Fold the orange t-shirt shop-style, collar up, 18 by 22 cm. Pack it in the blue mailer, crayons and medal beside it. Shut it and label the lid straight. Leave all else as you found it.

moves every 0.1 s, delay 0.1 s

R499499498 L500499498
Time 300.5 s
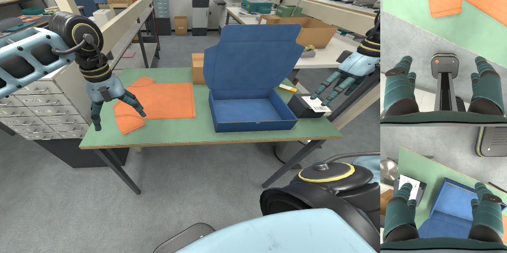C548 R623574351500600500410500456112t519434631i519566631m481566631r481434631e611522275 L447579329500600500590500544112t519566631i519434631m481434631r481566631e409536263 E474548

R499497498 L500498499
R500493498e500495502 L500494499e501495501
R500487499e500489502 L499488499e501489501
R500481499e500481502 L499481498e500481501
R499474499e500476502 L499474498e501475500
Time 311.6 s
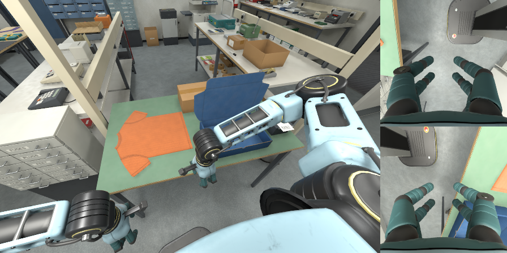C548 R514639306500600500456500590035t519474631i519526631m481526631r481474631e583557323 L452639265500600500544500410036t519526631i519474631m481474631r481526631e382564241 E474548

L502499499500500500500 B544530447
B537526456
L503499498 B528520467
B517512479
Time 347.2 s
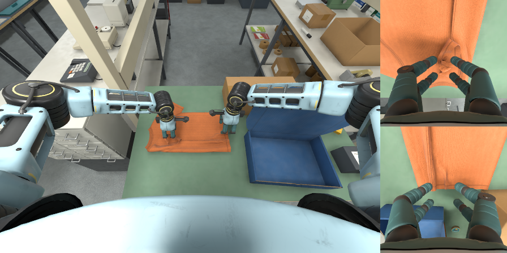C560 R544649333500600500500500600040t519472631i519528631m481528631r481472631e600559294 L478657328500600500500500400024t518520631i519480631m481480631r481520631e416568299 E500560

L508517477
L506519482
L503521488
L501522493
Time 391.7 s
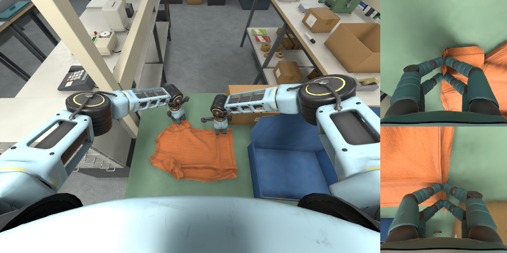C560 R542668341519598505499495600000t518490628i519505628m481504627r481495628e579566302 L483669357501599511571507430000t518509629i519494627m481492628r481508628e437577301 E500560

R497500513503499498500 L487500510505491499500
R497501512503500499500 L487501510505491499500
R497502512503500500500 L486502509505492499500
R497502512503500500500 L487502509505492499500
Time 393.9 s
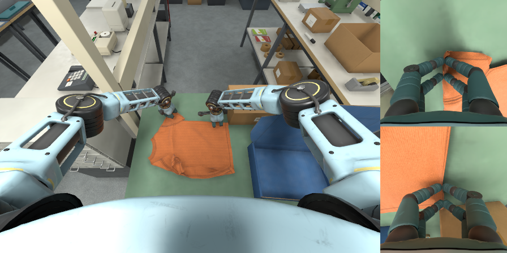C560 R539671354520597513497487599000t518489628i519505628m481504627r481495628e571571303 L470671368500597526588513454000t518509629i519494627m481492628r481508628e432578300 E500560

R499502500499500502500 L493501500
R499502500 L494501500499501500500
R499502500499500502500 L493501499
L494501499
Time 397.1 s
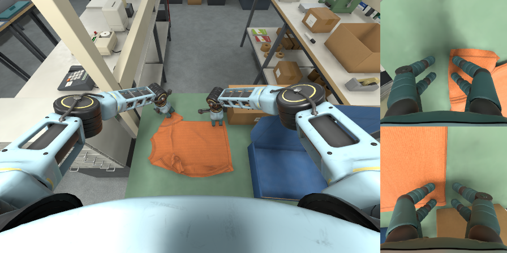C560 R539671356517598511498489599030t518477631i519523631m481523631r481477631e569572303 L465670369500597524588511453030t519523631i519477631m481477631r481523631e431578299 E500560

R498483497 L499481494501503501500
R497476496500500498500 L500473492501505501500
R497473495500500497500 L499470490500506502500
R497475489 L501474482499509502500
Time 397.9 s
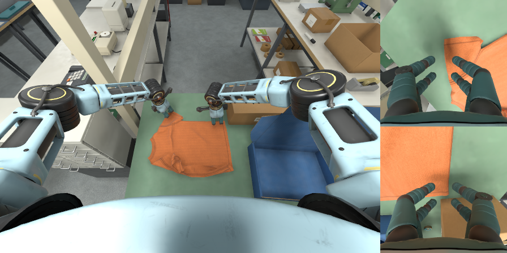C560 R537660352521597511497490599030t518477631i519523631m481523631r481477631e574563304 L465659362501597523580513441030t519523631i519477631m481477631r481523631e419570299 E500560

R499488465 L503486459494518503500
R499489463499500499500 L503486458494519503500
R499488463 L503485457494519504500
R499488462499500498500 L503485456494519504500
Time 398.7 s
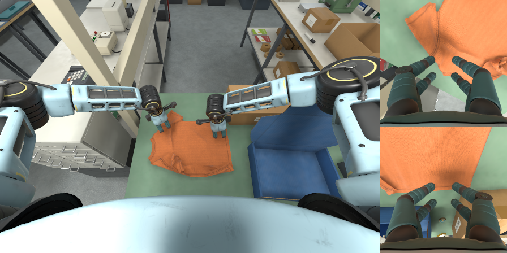C560 R537652329523597511496490599030t518477631i519523631m481523631r481477631e583555303 L467650336501599512549510413030t519523631i519477631m481477631r481523631e407562295 E500560

R505496461497501503500 L504498454496516501500
R506499462496501504500 L504500454496515501500
R507501462496501504500 L505501455496514501500
R507501463496501504500 L504501456497513501500
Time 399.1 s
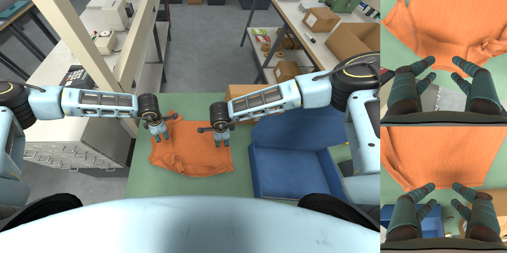C560 R538650317521597509497492600030t518477631i519523631m481523631r481477631e587552301 L469648322501600508532507406030t519523631i519477631m481477631r481523631e404560293 E500560

R507501464496501504500e520506490 L504501458497513501500
R507501465497501504500e524512487 L504501459497512501500
R507501467497501504500 L504501461497512501500
R507501469497500504500 L504501462497512500500
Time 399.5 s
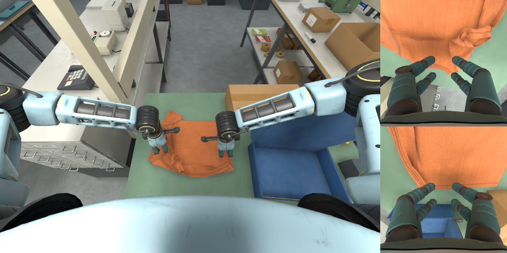C560 R540650306517599505499496600030t518477631i519523631m481523631r481477631e594553298 L470648309501600505518505402030t519523631i519477631m481477631r481523631e402560292 E500560

R507501470497500504500 L503501464497511500500
R506501471497500503500e517508488 L503501466497510500500
R505501474497501503500e518512486 L502501469498509501500
R503500481e513511489 L502500478
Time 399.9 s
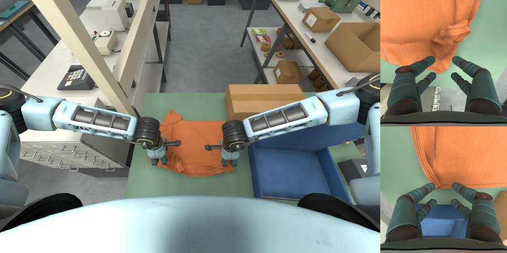C560 R542651296512599501499499600030t518477631i519523631m481523631r481477631e601557293 L471649296501600501505501400030t519523631i519477631m481477631r481523631e402561292 E500560

L501500488499504500500
hold
L500500498
R500500499
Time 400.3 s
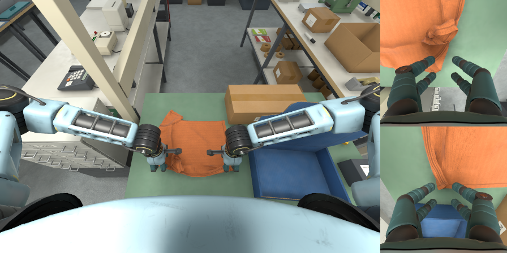C560 R543651292510599500500500600030t518477631i519523631m481523631r481477631e603559292 L471649292501600500500500400030t519523631i519477631m481477631r481523631e402562292 E500560

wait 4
L500500499
hold
hold
R500501499500498500500t500503499i500496499m500496499r500504499 L501501500500495500500t500497499i500504499m500504499r500496499
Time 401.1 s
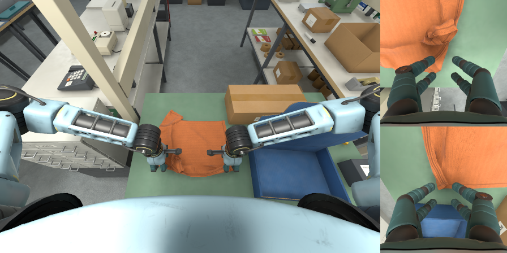C560 R543652292511599500500500600030t518477631i519523631m481523631r481477631e603559291 L471649292501600500500500400030t519523631i519477631m481477631r481523631e402562292 E500560

R500503498500497501500t500509497i500487496m500487496r500514496 L502502500500490500500t500493498i500511497m500511497r500489497
R500505498500496501500t500504499i500495499m500495499r500506499 L502503501500486500500t500497499i500505499m500505499r500495499
R500505498500496501500t500510497i500486495m500486495r500514495 L502503501500484500500t500493498i500511497m500511497r500490497
R500506498500495501500t500497502i500504502m500505502r500494502 L502503502500483500500t500503501i500496501m500495501r500504501
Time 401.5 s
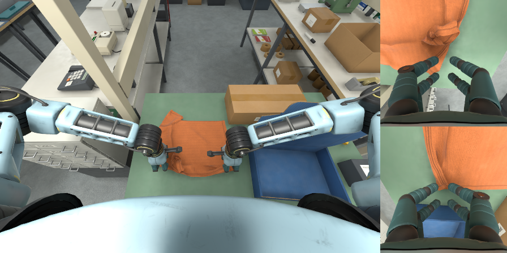C560 R543653292510600500496501600015t518484629i519515629m481515629r481487629e603560291 L472650292501600500512500401018t519518630i519484630m481484630r481516629e402563292 E500560

R500506498500495501500 L502504502500482500500r500505502
R500506498500495502500t500494502i500508503r500491503 L502504502500481500500i500493502m500493502
R499506498500495502500e503508496 L502504502500480500500
R500507498500495502500e504509495 L503504501500479500500
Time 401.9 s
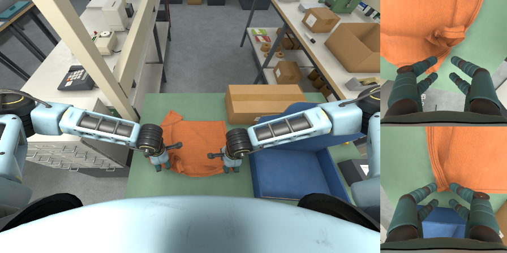C560 R543655291508600500491501600023t518480631i519519631m481519631r481481631e604561291 L473651293500600500532500405025t519521631i519480631m481480631r481520631e403566292 E500560

R500507498500494501500e503511495 L503504502500478500500
R500508497500494501500 L503504502501477500500
R500508497500494501500 L503505502501477500500
R500508497500494502500 L503505502500477500500
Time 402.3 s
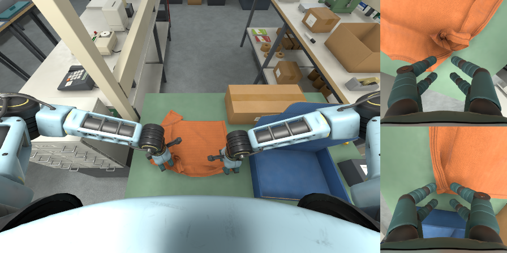C560 R542657291507600500485501599024t518480631i519520631m481520631r481480631e604563290 L474653294500600500552500415026t519521631i519479631m481479631r481521631e403567292 E500560

R500507498500494502500 L503505502500477500500
R500507498500494502500 L503505502500477500500e503505501
R500508498500493502500e503507496 L503505502500476500500
R500508497500493502500e503510494 L503505502500476500500
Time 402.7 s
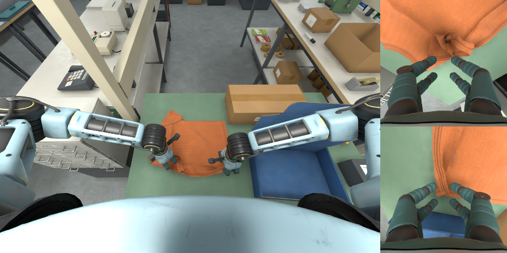C560 R542660291505600501478501598024t518480631i519520631m481520631r481480631e605564289 L475654295500600500572500431026t519521631i519479631m481479631r481521631e404570291 E500560

R500508497500494502500e503510494 L503505502500477500500
R500507498500494501500e503507496 L503507502500477500500
R500507498500494501500 L502509502500478500500
R499507498500494501500 L502511503500478500500
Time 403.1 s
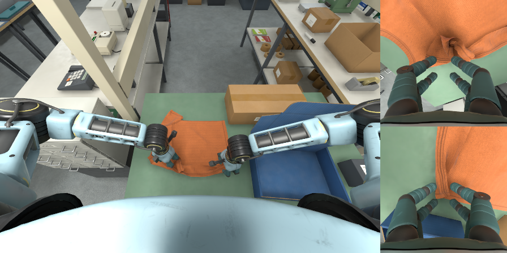C560 R542662290503600501471500596024t518480631i519520631m481520631r481480631e606567288 L475656296500600499587500451026t519521631i519479631m481479631r481521631e405572291 E500560

R499507497500495502500 L502511503500479500500
R500507497500495502500 L502511503500479500500
R500507498500495501500 L502511503501480500500
R500506498500495501500 L503510502501481500500
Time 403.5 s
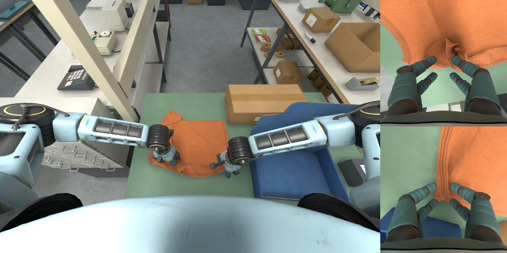C560 R542664290501600501466500594024t518480631i519520631m481520631r481480631e606568287 L476660297500600499596500473026t519521631i519479631m481479631r481521631e406575291 E500560

R500506498500495501500 L502510502501482500500
R500505498500495501500 L502510502500483500500
R500505498500496501500 L501509502500485500500
R499503498500497501500 L501506501500489500500
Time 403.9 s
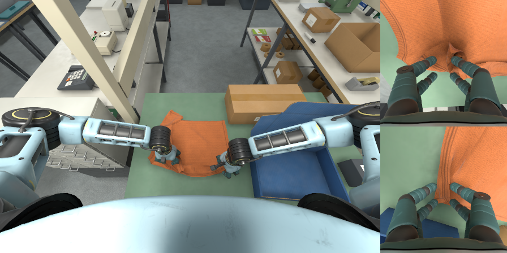C560 R542667289500600500460500592024t518480631i519520631m481520631r481480631e605569287 L477663298500600499600500495026t519521631i519479631m481479631r481521631e407579290 E500560

hold
hold
R500500499
hold
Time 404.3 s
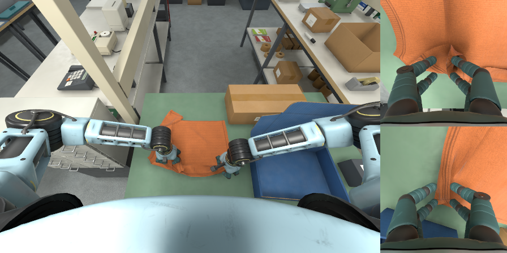C560 R542667289500600500459500591024t518480631i519520631m481520631r481480631e605569287 L477664298500600500600500501026t519521631i519479631m481479631r481521631e407580290 E500560

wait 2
R500502499 L500503499
R500504499 L501506499
R500505498 L501509498
R500506498e500507497 L502510498
R500506498e501509495 L501510498
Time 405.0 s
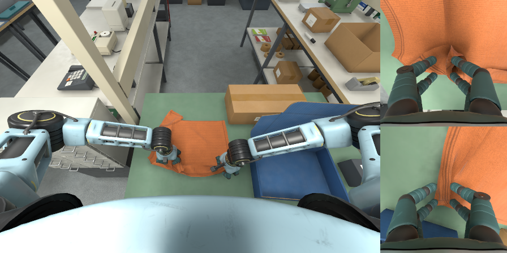C560 R542668289500600500459500591024t518480631i519520631m481520631r481480631e605569287 L477666298500600500600500500026t519521631i519479631m481479631r481521631e408581290 E500560

R501506499e502510494 L501511498
R501506499500501500500 L501510498501501500500
R501506498 L502510498
R500504499 L501507498
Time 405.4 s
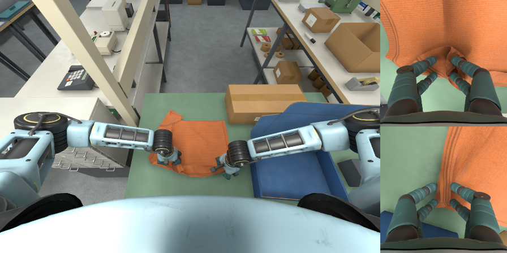C560 R542670289500600500459500591024t518480631i519520631m481520631r481480631e606572286 L478669298500600500600500500026t519521631i519479631m481479631r481521631e409582289 E500560

hold
hold
hold
hold
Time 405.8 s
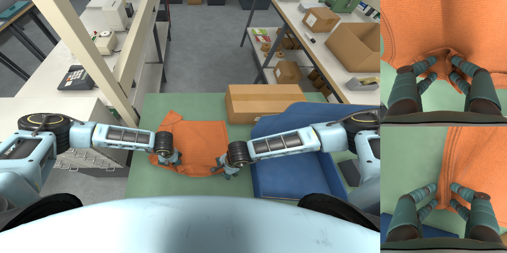C560 R543671289500600500460500591024t518480631i519520631m481520631r481480631e605573286 L478671298500600500600500500026t519521631i519479631m481479631r481521631e410583289 E500560

Lt500500501
Rt500505500i500496500m500496500r500505500 Lt500496501i500505500m500505500r500494500
hold
Rt500505500i500496500m500496500r500505500 Lt500494500i500505500m500505500
Rt500505500i500496500m500496500r500505500 Lt500493500i500505500m500505500r500494500
Rt500505500i500496500m500496500r500505500 Lt500493500i500505500m500505500r500494500
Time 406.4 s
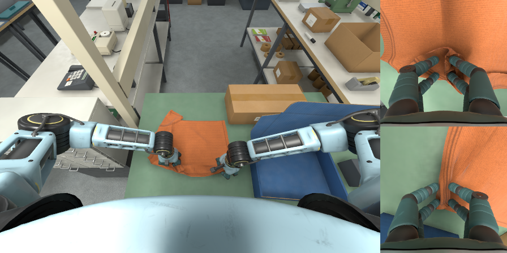C560 R542671289500600500460500591014t518486631i519516631m481516631r481485631e605573286 L478671298500600500600500500015t519516632i519485631m481484631r481515631e410583289 E500560

Rt500505500i500496500m500496500r500505500 L499500500500499499500t500494500i500505500m500505500r500494500
Rt500505500i500496500m500496500r500505500 Lt500493499i500505500m500505500r500494500
Rt500505500i500496500m500496500r500505500 L499501499t500493499i500505500m500505500r500494500
R500500498500499499500t500505500i500496500m500496500r500505500 Lt500494500i500505500m500505500r500494500
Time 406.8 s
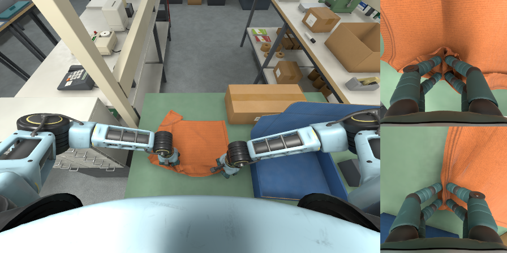C560 R543671289500600500460500591003t518492631i519511631m481511631r481491631e605573286 L478671298500600500600500500002t519508631i519490631m481490631r481509632e409583289 E500560

Rt500505500i500496500m500496500r500505500 Lt500495500i500505500m500505500r500494500
Rt500505500i500495500m500495500r500505500 Lt500494499i500506499m500506499r500493499
R499500499500500500500t500506500i500494500m500495500r500506500 Lt500495499i500508499m500507499r500493499
Rt500506499i500493499m500494499r500507499 Lt500497498i500504498m500504498r500495498
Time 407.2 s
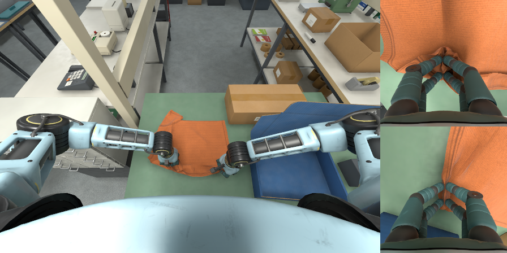C560 R543671289501600500459500591000t518494633i519511632m481510632r481493633e605573286 L478671298501600500600499500000t519506632i519490633m481490633r481507633e409583289 E500560

Rt500503499i500497499m500493499 Lt500488494i500518492m500517492r500482491
Rt500509496i500489495m500490496r500511495 Lt500479488i500530481m500530482r500469480
Rt500518490i500475487m500476487r500524486 Lt500473483i500538473m500538473r500462471
Rt500526484i500464477m500466477r500535475
Rt500528482i500461473m500462473r500538471
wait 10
R500498499 L499496499
R500496499500501500500 L499492498
R500494499 L499489497500500501500
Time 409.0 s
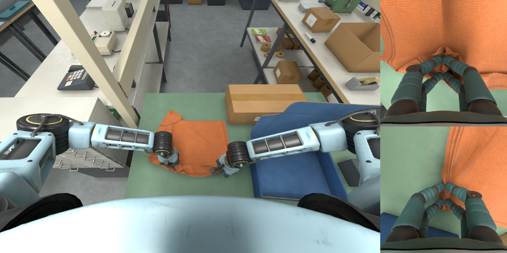C560 R542671289500600500459500591000t518495633i519510633m481509633r481494633e605573286 L478671298501600500600499500000t519505632i519491632m481491632r481506633e409583289 E500560

R500493498500502500500 L498488496
R500493498 L498488496
R500493498500502500500 L498488496
R500493498500502501500 L499488497
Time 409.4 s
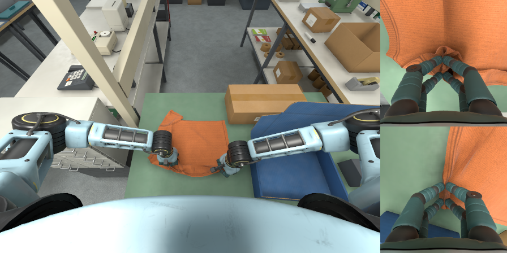C560 R543669288500600500460500592000t518495633i519510633m481509633r481494633e606572285 L478668297500600500600500500000t519505632i519491632m481491632r481506633e408582289 E500560

R500493498 L499488497
R500495498 L499491498
R500497498500501500500
hold
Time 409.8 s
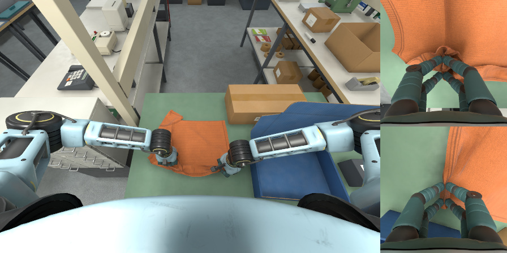C560 R543667288499600500462500592000t518495633i519510633m481509633r481494633e607571285 L477664296500600500600500500000t519505632i519491632m481491632r481506633e407580289 E500560

hold
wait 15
R500500498500502500500 L499498495500498500500
R501500497500504500500 L498497490500496500500
R501501495500505500500 L496496486500495500500
